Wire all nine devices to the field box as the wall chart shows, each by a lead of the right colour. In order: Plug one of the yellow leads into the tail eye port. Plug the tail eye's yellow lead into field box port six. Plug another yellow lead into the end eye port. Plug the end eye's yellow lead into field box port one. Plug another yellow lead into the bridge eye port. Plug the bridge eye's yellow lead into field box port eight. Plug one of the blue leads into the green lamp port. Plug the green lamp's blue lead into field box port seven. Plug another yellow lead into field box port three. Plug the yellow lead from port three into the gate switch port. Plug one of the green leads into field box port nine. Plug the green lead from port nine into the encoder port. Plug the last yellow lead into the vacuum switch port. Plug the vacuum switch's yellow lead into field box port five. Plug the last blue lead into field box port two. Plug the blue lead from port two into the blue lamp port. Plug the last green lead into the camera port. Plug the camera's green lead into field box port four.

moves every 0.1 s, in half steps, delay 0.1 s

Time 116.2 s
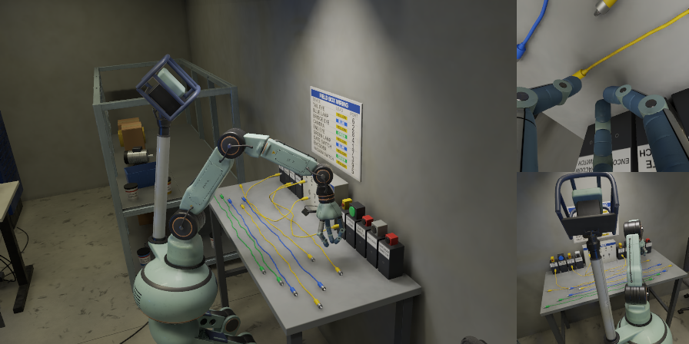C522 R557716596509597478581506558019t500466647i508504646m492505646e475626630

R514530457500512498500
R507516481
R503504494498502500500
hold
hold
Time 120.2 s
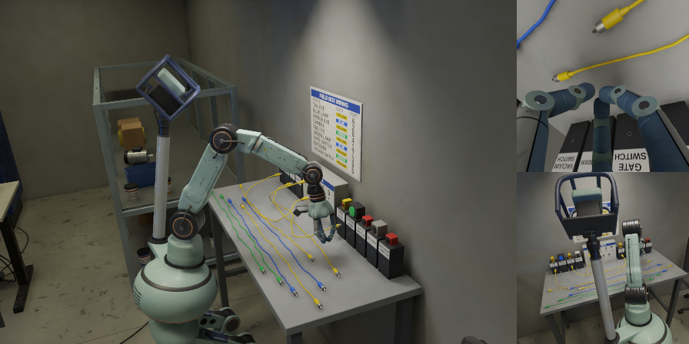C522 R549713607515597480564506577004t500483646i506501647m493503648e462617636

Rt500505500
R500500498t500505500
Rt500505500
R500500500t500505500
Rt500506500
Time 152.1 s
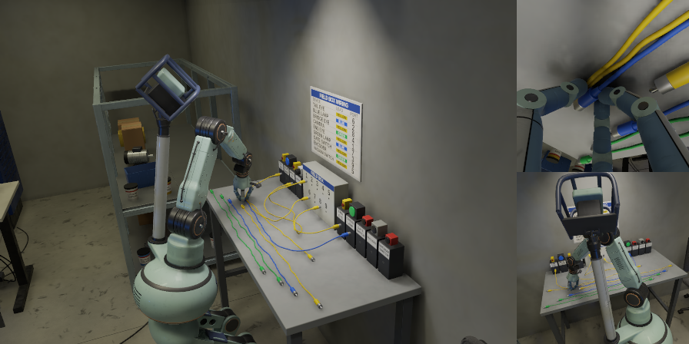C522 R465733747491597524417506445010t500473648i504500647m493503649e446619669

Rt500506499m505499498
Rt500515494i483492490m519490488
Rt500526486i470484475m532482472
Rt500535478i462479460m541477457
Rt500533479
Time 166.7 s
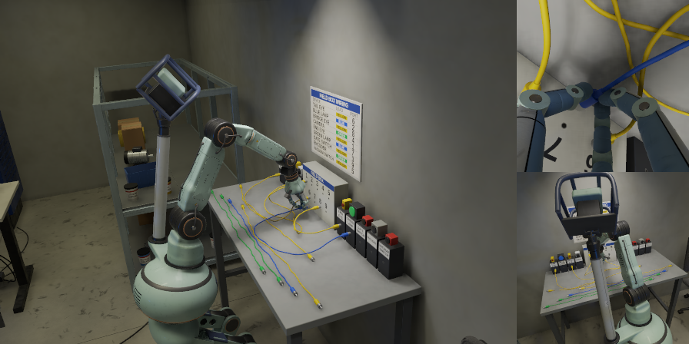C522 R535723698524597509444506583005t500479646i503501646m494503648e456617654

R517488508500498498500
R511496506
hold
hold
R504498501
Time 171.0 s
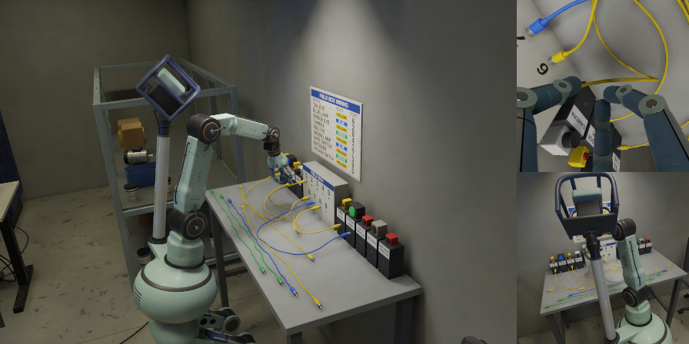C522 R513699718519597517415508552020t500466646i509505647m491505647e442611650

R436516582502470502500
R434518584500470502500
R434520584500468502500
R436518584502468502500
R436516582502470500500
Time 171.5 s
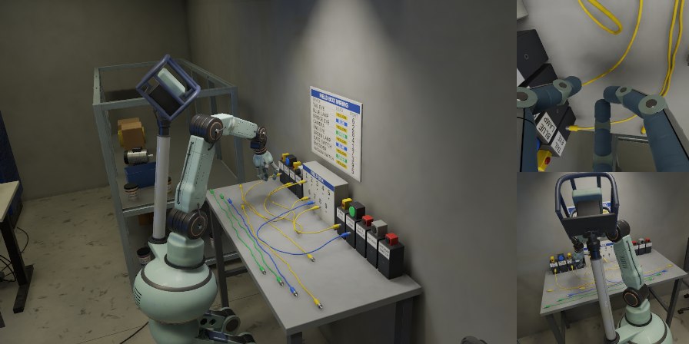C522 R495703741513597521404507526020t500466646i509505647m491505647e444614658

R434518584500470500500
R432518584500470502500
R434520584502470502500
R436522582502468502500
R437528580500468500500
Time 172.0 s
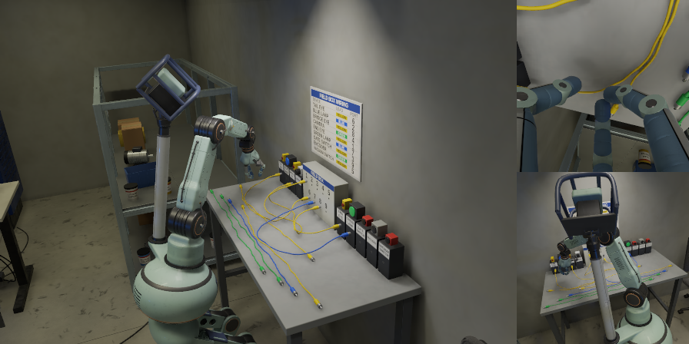C522 R477708764506597524400507497020t500466646i509505647m491505647e445620673

R439534578500470500500
R441542575502470502500
R446546567502472502500
R461540551502478500500
R471532536502484500500
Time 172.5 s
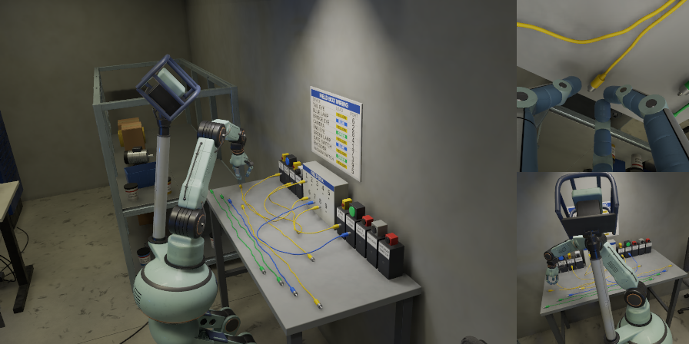C522 R461719783498597523405506470020t500466646i509505647m491505647e443630689

R485518518502490500500
hold
hold
hold
R502518500
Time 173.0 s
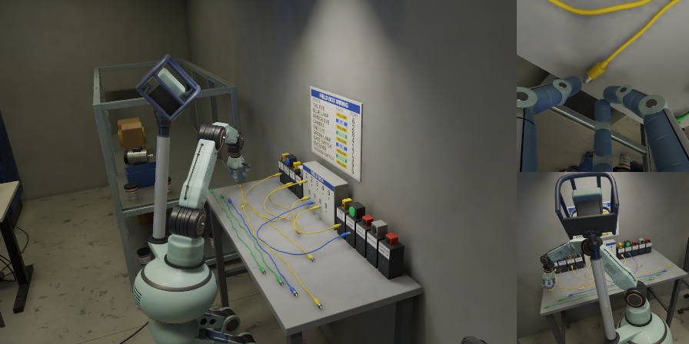C522 R458722787497597524407506464020t500466646i509505647m491505647e443632691

R502538498
R502550498500498502500
R502550498
R502542500500500500500
R500532500
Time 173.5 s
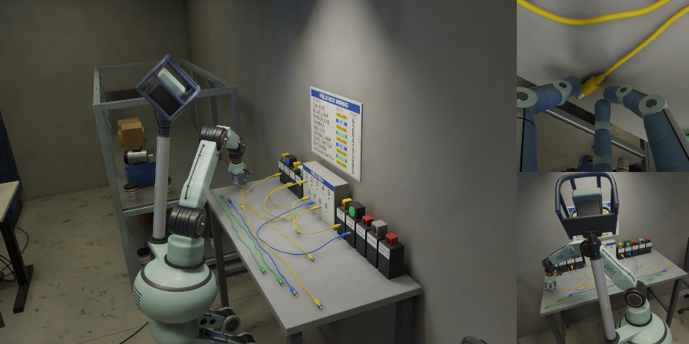C522 R458732787496597524407505463020t500466646i509505647m491505647e445635695

R500518500
Ri504503503
R500512500i507506505m501501500
Ri510508506m502502500
Rt500505500i499500502m505498500
hold
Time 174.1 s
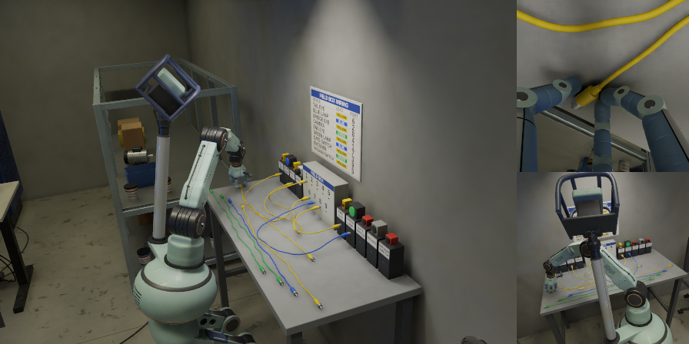C522 R458734787496597525407506464017t500467646i505503645m491505647e445636695

Rt500505500
Rt500505500i499500501m505498499
Rt500505500
Rt500505500
Rt500511496i487494491m517492489
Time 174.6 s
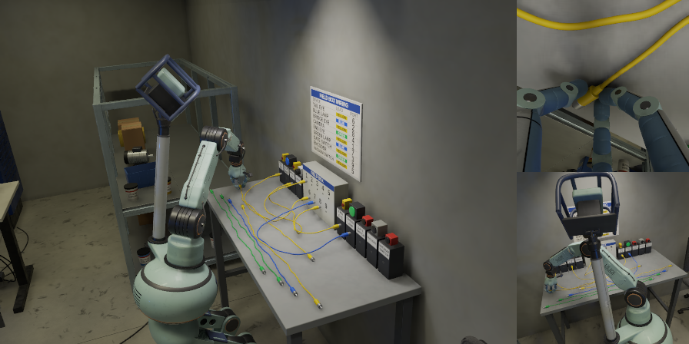C522 R458734787496597525407506464010t500474647i504501646m492503648e445635695

Rt500522489i474486478m530484475
Rt500530482i466481464m539479460
Rm537481463
Ri467482466m538481464
R502508500
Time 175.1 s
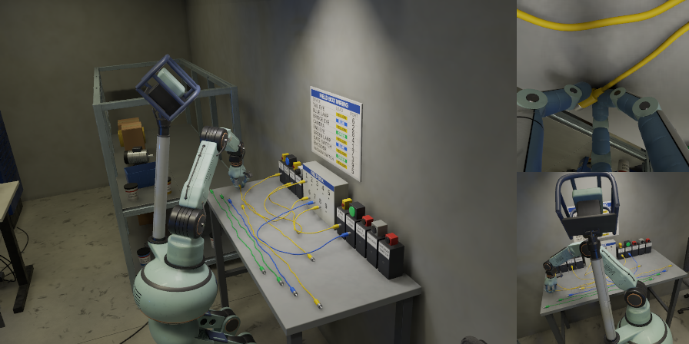C522 R458734787496597525407506464005t500478645i502501644m493501646e445636695

R502490498
R502466498
R505444495t500525486i469483469m536483466
R509440481500504500500t500519490i474486478m530486475
R524446459500516500500t500519491i475487479m529486476
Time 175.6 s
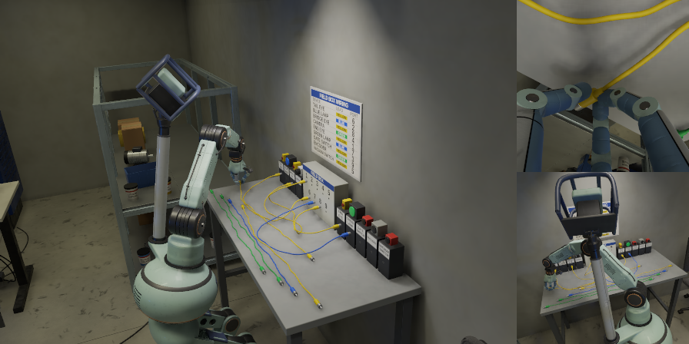C522 R459725785497597524407506465005t500478645i503501644m493501646e444632691

R539454435498528500500
R547456420498532500500
R550460416500534500500t500522489i472485475m532484472
R550462416500534500500t500525486i469483470m535483467
R552464414498534500500t500528484i466482466m538481463
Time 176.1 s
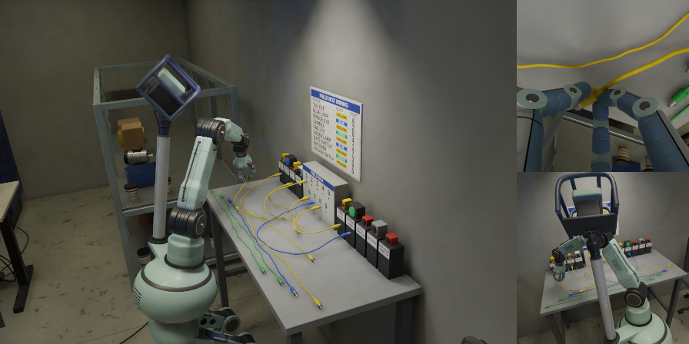C522 R472713764504597525400506494005t500477645i503500645m493501646e444619672

R552464414498534500500
R552462412498534500500i467482466
R552462412498534500500
R552466414498534500500
R554470415498534500500
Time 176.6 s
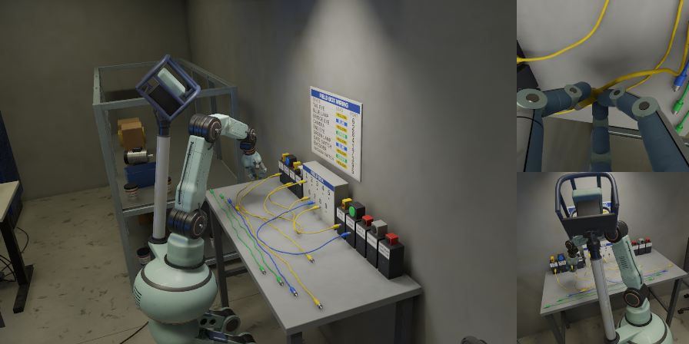C522 R486703740511597522403505526005t500478645i503500644m493500646e441612654

R556476413498534500500
R558482413498534500500
R560488413498534500500
R564494414498536500500
R566500414498536500500
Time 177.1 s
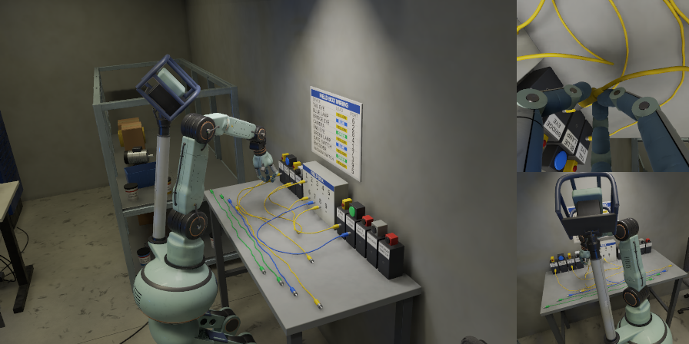C522 R502698716517597517417505555005t500478645i503500644m493500646e437609644

R566506416498534500500
R566510416498534500500
R566512416498534500500
R569514421498534500500
R577518442498528500500
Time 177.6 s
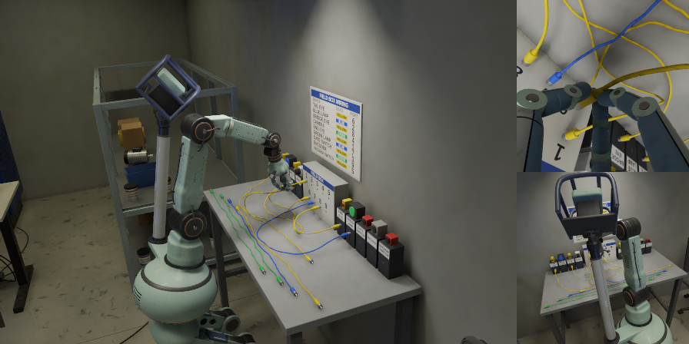C522 R520701694521597511439504579005t500478645i503500644m493500646e438609644

R582522465498520498500
R572520492498510498500
R551514509
R527508510t500526486i469483469m536483466
Rt500523488i471485474m533484471
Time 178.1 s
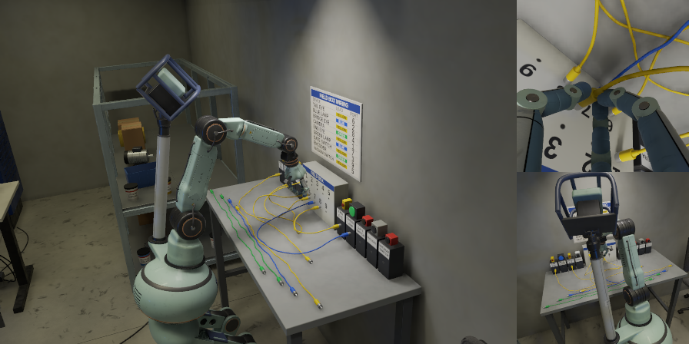C522 R536705690522597508446505584005t500478645i503500645m493500646e449613649

Rt500519491i475487479m529486476
hold
hold
hold
hold
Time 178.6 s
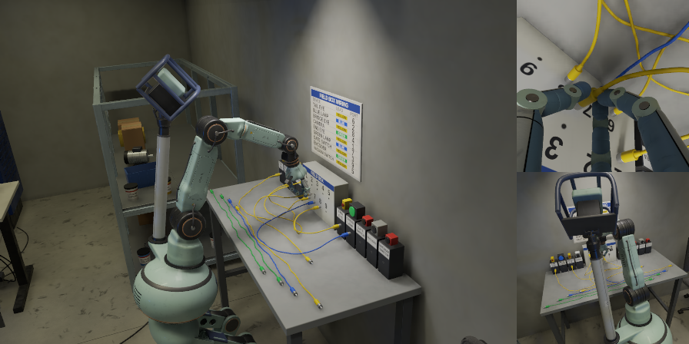C522 R536705690523597508446506584006t500477645i503500645m493500646e449613649

hold
hold
R509492507500494498500
R518484515501488494500
R522486515501488494500
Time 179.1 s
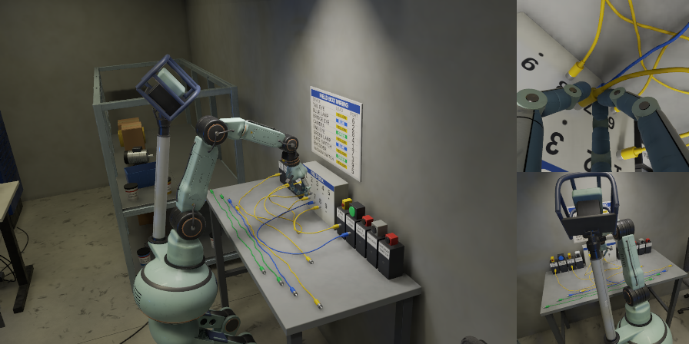C522 R538703692524597509443506582006t500477645i503500645m493500646e450614649

R520492513
hold
R504500503
hold
R500500500500498500500
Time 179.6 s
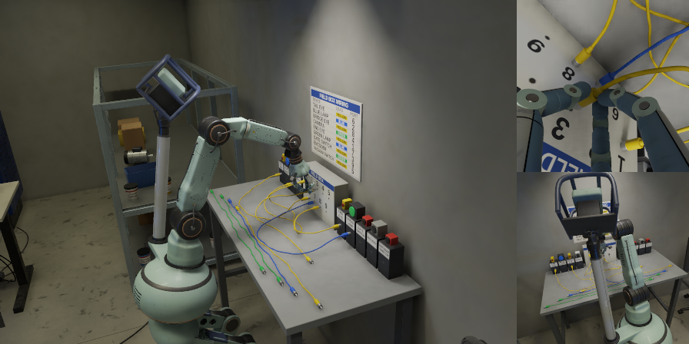C522 R541702694525596510441507580006t500477645i503500645m493500646e451614650

hold
hold
R502500500
R506500501
R508500503
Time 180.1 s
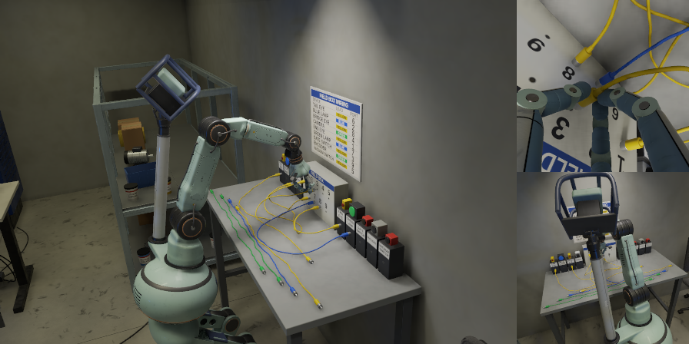C522 R541702694525596510440507580006t500477645i503500645m493500646e452615650

R510500503
R512500504
R516500504
R517500506t500523488i471485474m532484472
R519500507t500525486i468483469m535483467
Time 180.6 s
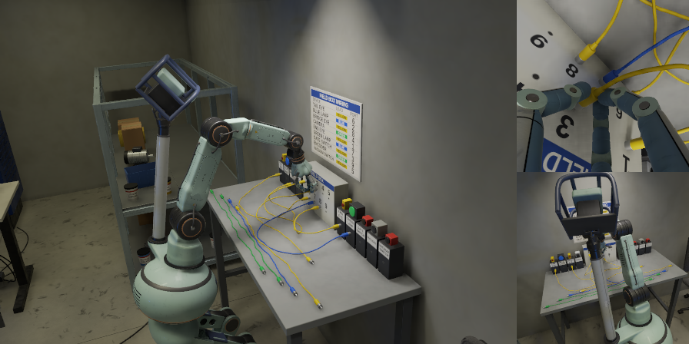C522 R543702695524597510440507580006t500477645i504501645m494501646e454616651

R517500506t500528484i465481465m537481463
hold
R510500503
hold
hold
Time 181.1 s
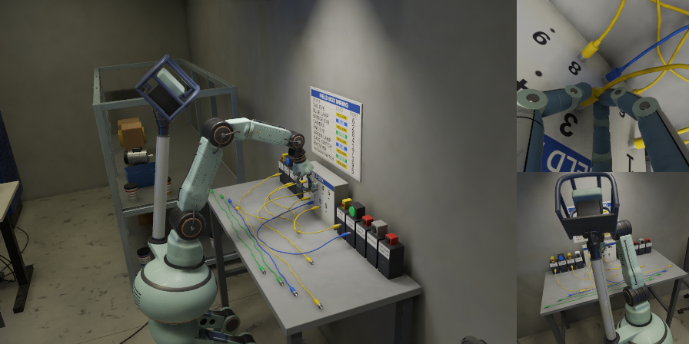C522 R544702695524596510440507580005t500478644i504501645m494501646e455616652

hold
R504502503
R498502500
hold
hold
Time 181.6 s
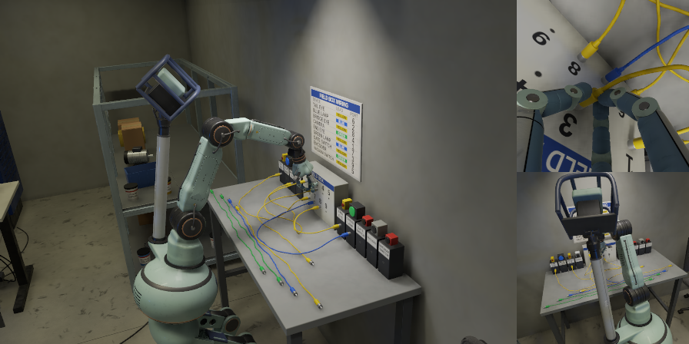C522 R544702695525596510440507580005t500478645i503501645m494501647e454616651

R500500500t500524487i469483469m535482467
Rt500519491i474486477m530485475
Ri474486478m530486476
Rt500519491
Rt500501498i490495493m514495491
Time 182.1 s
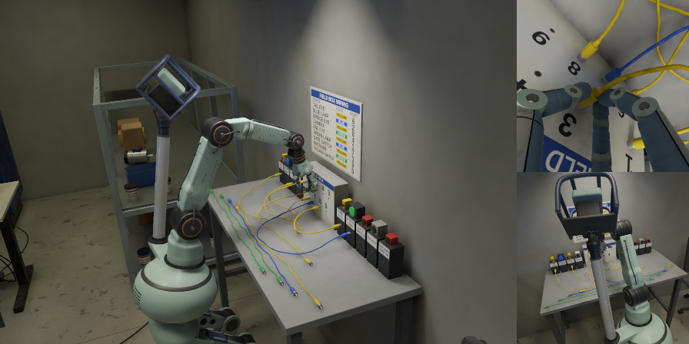C522 R544702695525596510440507580005t500478645i503501645m493501647e454616651

Rt500483499i506504501m498504499
Rt500485498m498504500
Rt500483498
Rt500497501i502502501
Rt500503503
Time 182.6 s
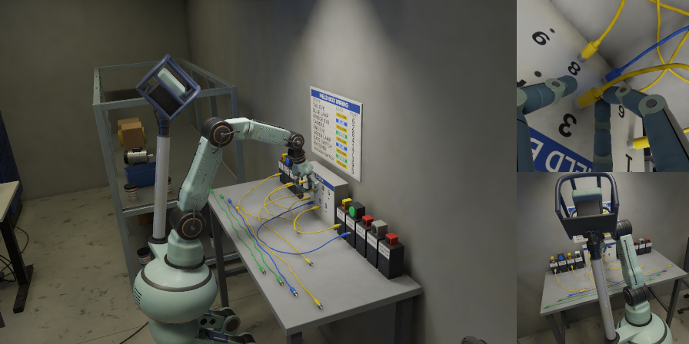C522 R544702695525596510440507580024t500459643i508504646m491505647e454616651

Rt500507503
hold
hold
hold
hold
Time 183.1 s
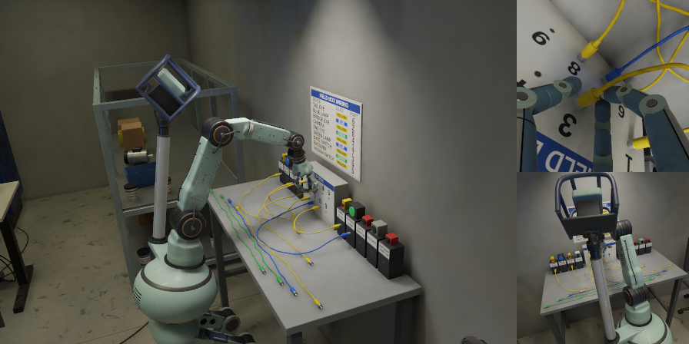C522 R544702695525596510440507580020t500466646i509505647m491505647e454616651

R495480495
R485462490500502500500
R476460472500514500500
R470472455500526500500
R465480445500532502500
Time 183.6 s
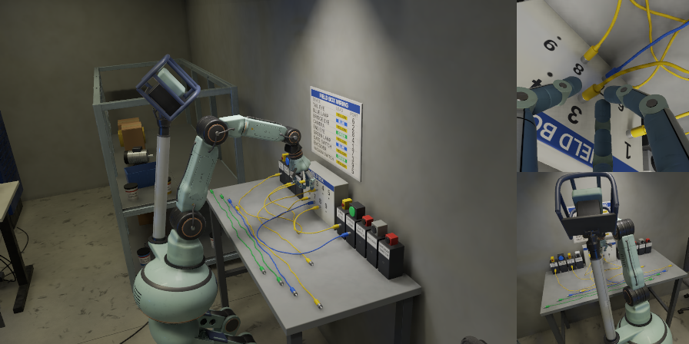C522 R540695689526596508448507585020t500466646i509505647m491505647e447612647

R464482437500536502500
R471490431500538502500
R479500431500538502500
R490510428500536500500
R498516427500536500500
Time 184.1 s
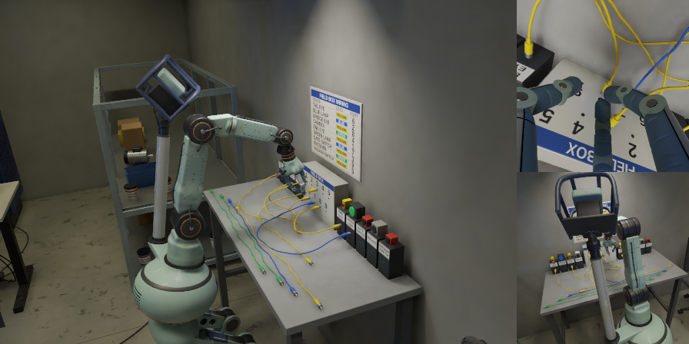C522 R533694670527596500480506598020t500466646i509505647m491505647e437609642

R502520424500538502500
R504522424500538502500
R502524424498536502500
R502524426498536500500
R504522424500538500500
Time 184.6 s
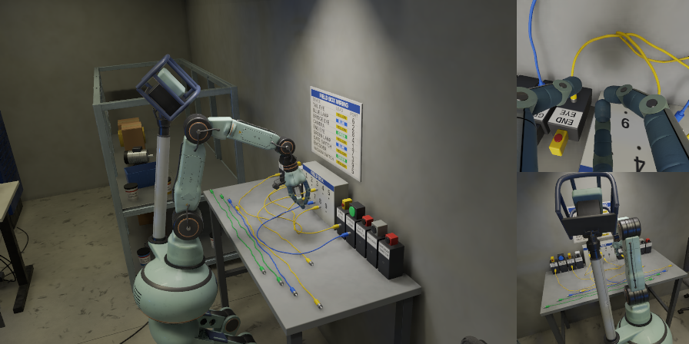C522 R533700649524597491515506599020t500466646i509505647m491505647e437609642

R504522424500538500500
R504524424498538502500
R502526426498536502500
R504530426500536500500
R504534428500538500500
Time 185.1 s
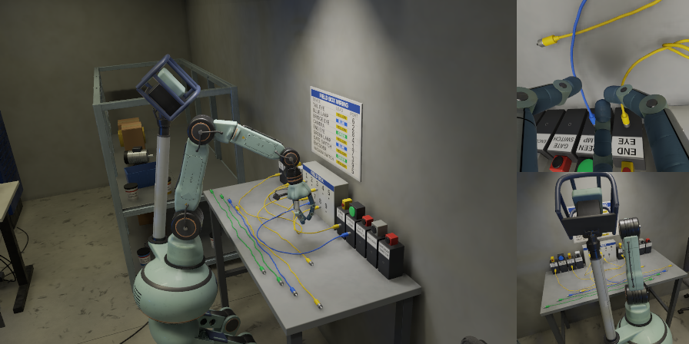C522 R534707628519597484548505587020t500466646i509505647m491505647e443610641

R503536432500538500500
R503540434498536500500
R503544436498536502500
R504544442500534502500
R504538454500528500500
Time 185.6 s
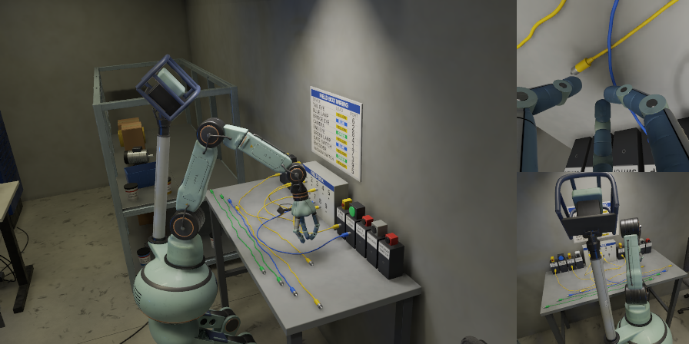C522 R535718611511597479575506566020t500466646i509505647m491505647e453614638

R502528470498520500500
R500514486498510500500
hold
hold
R500498500
hold
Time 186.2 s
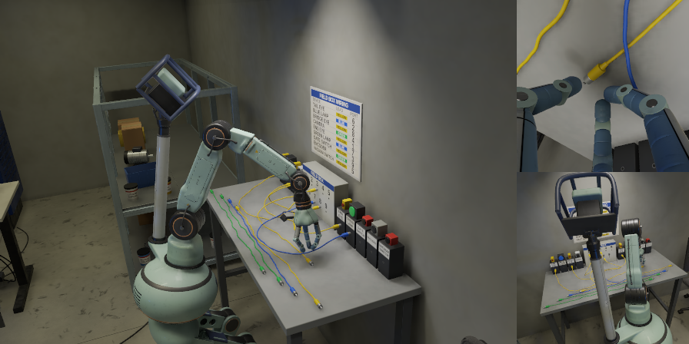C522 R535721606509597477581506559020t500466646i509505647m491505647e457615637

hold
R500520498
R502540498502498500500
R502550500
R500550500
R500544500
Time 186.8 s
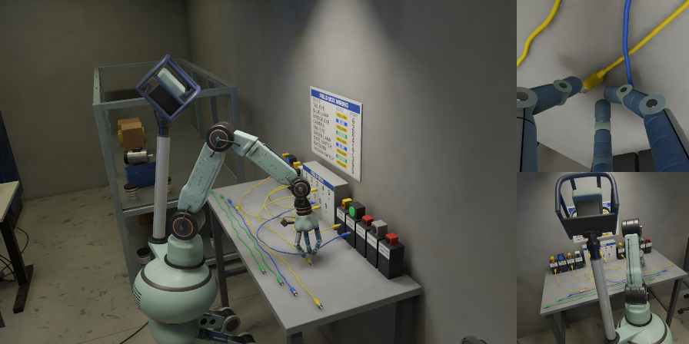C522 R535730606509597478580506559020t500466646i509505647m491505647e462617636

R500532500
R500518500
Ri505503503
R498512498500500500500i508506506m501502501
Rt500500501i509507506
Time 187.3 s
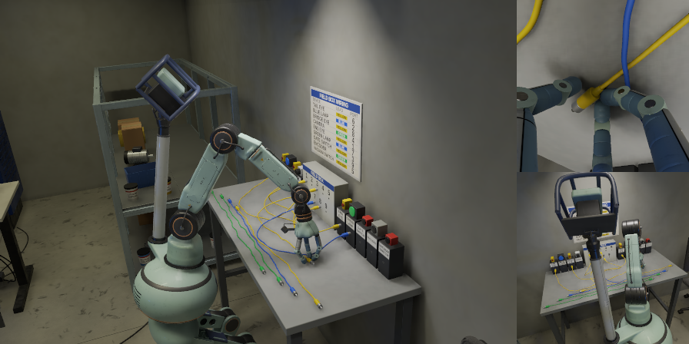C522 R535734606510597478580505560017t500466646i506503644m491504646e463618636

Ri510508506m502503501
Rt500505500i499499502m505498500
Rt500505500i499499502
Rt500506500m506497500
Rt500505500i497499501m506497499
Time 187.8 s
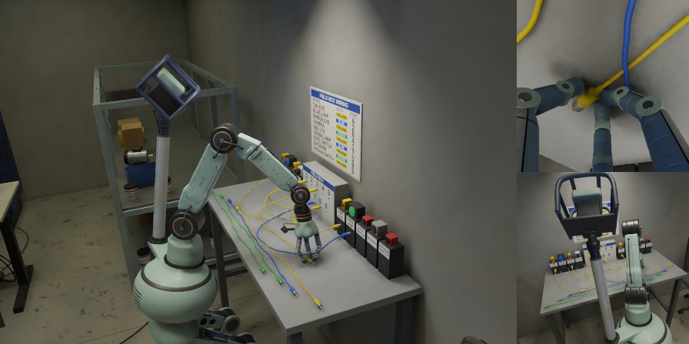C522 R535734606511597478580505560012t500471647i504501646m492503647e463618636

Rt500505500m507497499
Rt500501500i496499501m508497499
Rt500513495i486493490m519491488
Rt500525488i472485476m533483473
Rt500534480i463481460m541478456
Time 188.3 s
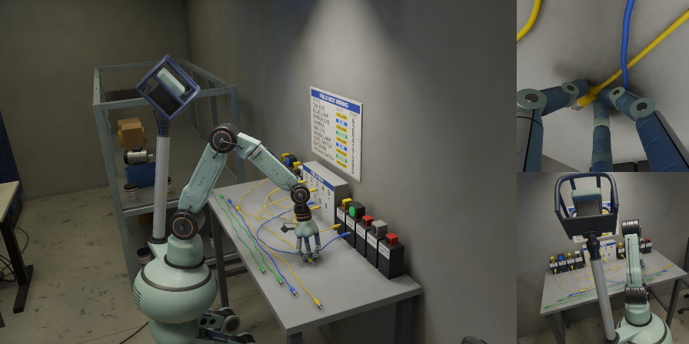C522 R535733606511597478580504560007t500476646i504500647m493502648e463618636

Rt500531481i464481461m540479458
Rt500530482i464481462
R496512497m540479459
R496494499t500529483
R498472500
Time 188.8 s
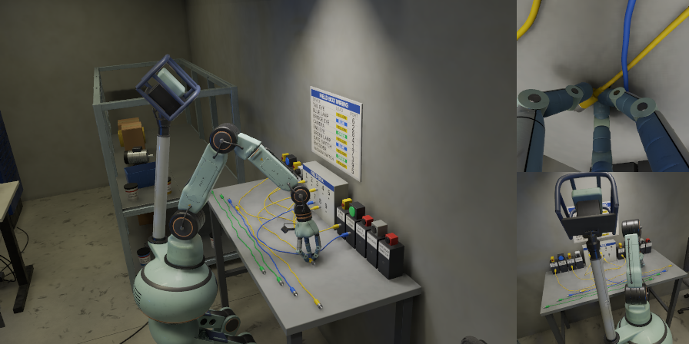C522 R535733606511597478580505560004t500479645i503501646m494502648e463618636

R504448499t500527485i466482466m538480463
R508440497500498500500t500521490i471485475m533483472
R508454497500486500500i472485476m532483473
R508470497500476502500t500521490
R511478495500468502500
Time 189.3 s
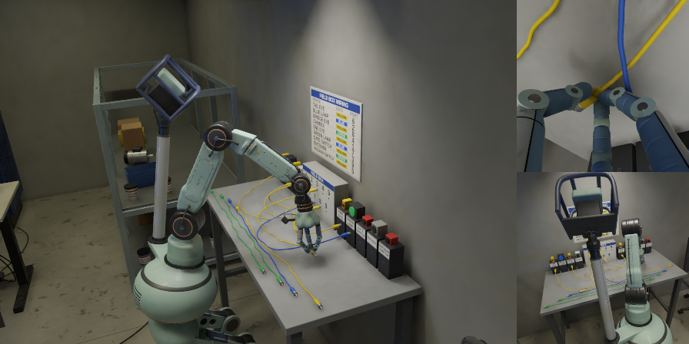C522 R537722606512597479576505565005t500478645i503500646m494502648e457615636

R511482493500466500500
R511482493500466500500
R513482494500464500500
R513484492500464500500
R515486492500464498500
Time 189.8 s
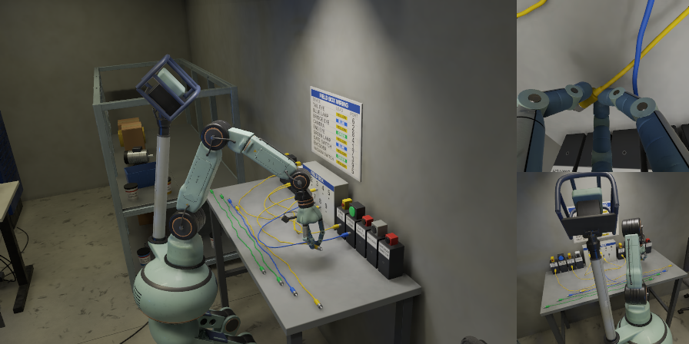C522 R540717604517597484551506586005t500478645i503500646m494502648e456614635

R515490494500466498500
R513492496498466500500
R515494496498464500500
R517496496500464500500
R517500494500466500500
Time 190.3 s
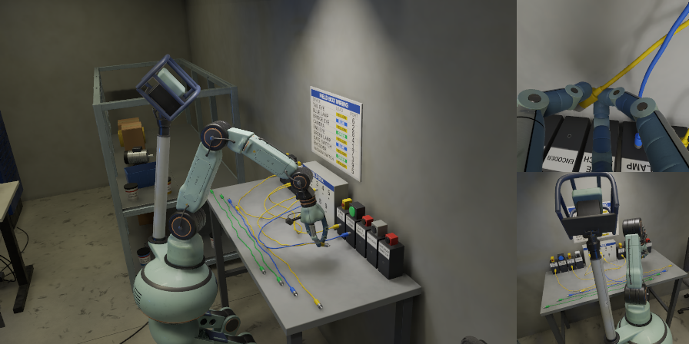C522 R544714603522597490520506598005t500478646i503500646m494502648e457615634

R517504496500466500500
R516506498500464500500
R516508498500464500500
R519512496500466498500
R518514498500466498500
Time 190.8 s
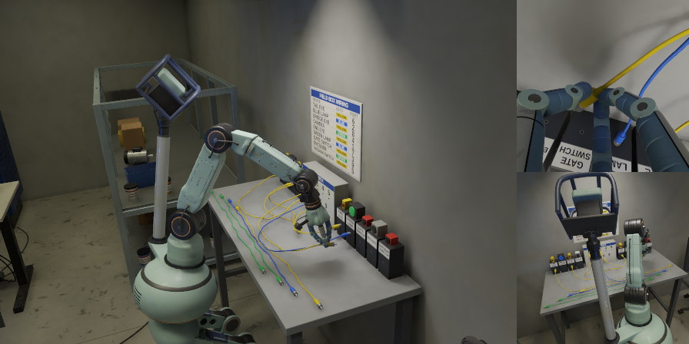C522 R549716602524597498487505599005t500478646i503500646m494502648e461617631

R518512500500464500500
R520512501500464500500
R520512499498466500500
R524514501500468500500
R537520507500474498500
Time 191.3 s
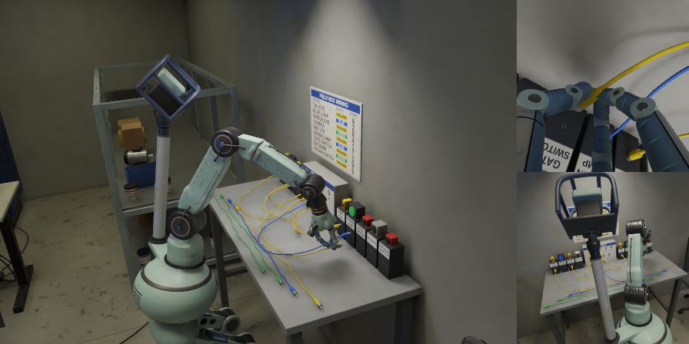C522 R555719602524597506455506589005t500478646i503500646m494502648e468621628

R551526513500484498500
R550524515500492500500
R542520516
R523510509
R508502503
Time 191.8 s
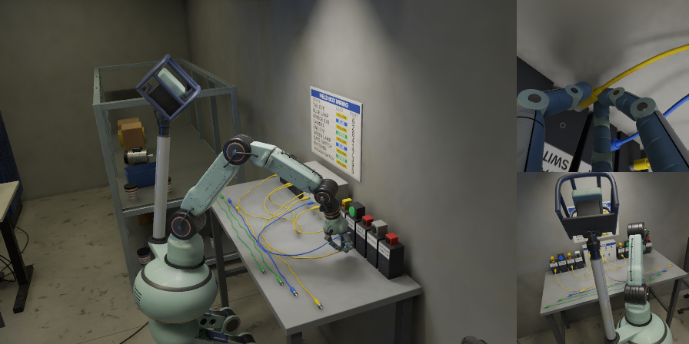C522 R566725606523597508445505584005t500478646i503500646m494502648e477628626

hold
R500500500
R502500500
R507490507
R512482514
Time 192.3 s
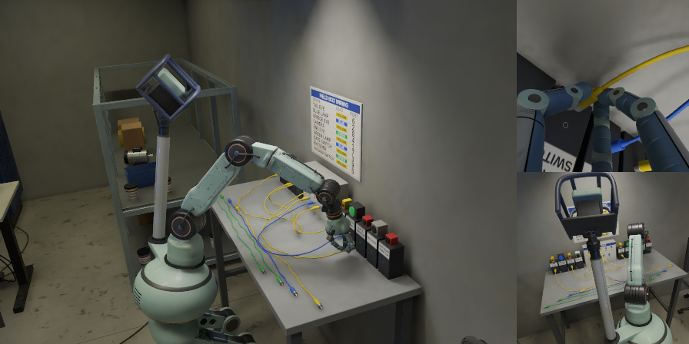C522 R567724606523597508446506584005t500478646i503500646m494502648e477628627

R516484516
R516490512498500502500
R511496506
R504500501500500500500
hold
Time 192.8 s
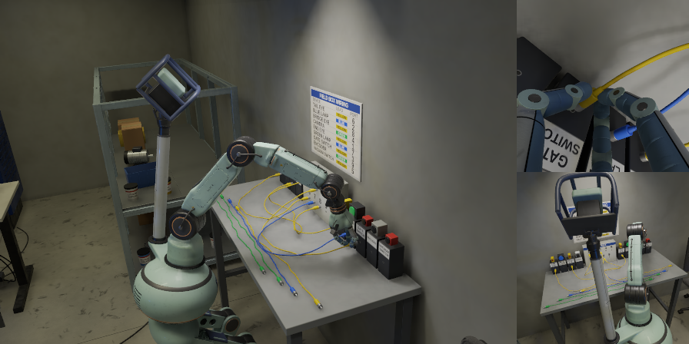C522 R571722609523597508446506584005t500478646i503500646m494502648e479629627

hold
R504500503
R506498503
R508500503
R510500503
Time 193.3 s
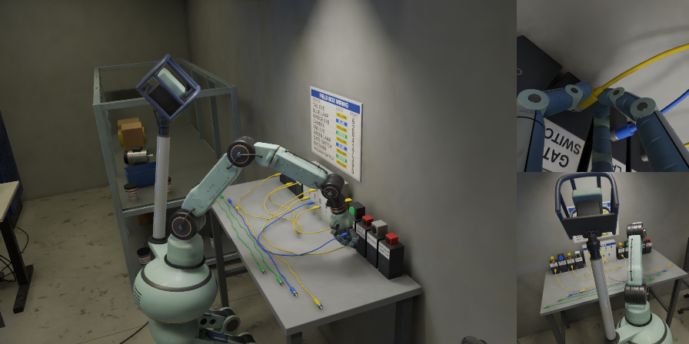C522 R571722609523597508446506584005t500478646i503500646m494502648e479630627

R514500504
R515498506t500523488i470484473m534483470
R517498506t500526486i467483469m536481466
R519498507t500528484i464481464m538479461
R517500506t500529482i463480461m539479458
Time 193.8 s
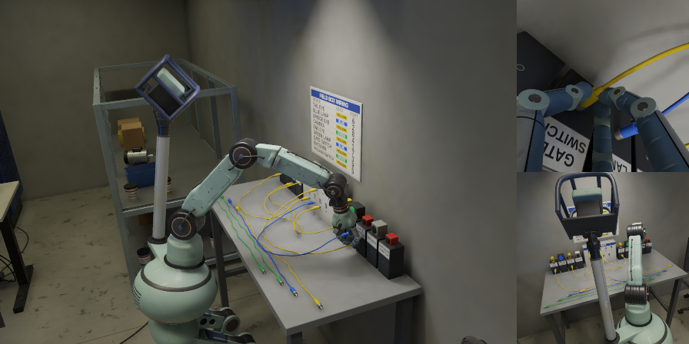C522 R574722610522597508446506584004t500479645i504501647m495502648e481632627

hold
R510500503t500529483m539479459
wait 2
R504500503
R498500500
R498500500
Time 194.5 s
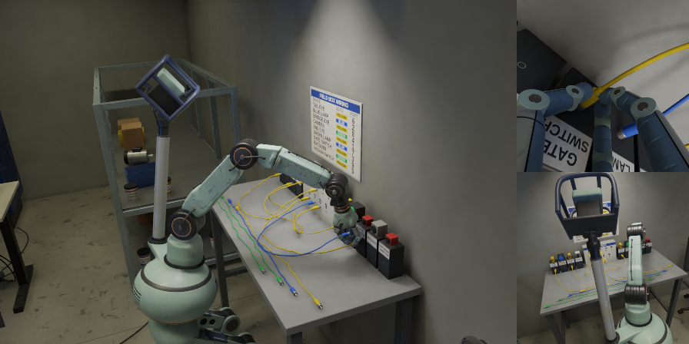C522 R574722610522597507446506584004t500479645i504501646m495502648e481631627

hold
Rt500524487i468483470m535481467
Rt500520490i472485476m531483473
Rt500502497i487494490m517492487
Rt500484499i505504500m497503499
Rt500486497
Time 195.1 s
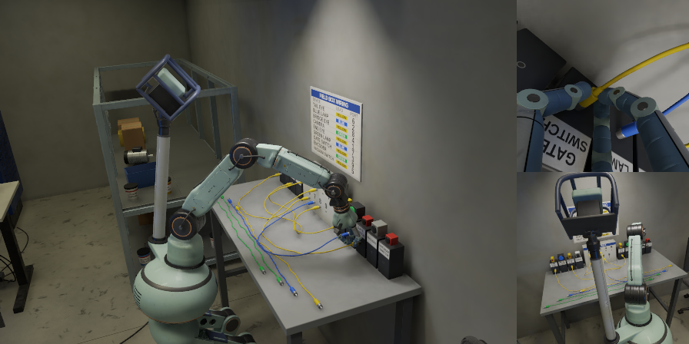C522 R574722610523597508446506584009t500475644i505500646m493502647e481631627

R500500498t500485498i504505501
Rt500495501
Rt500501503
Rt500504503
Rt500504502
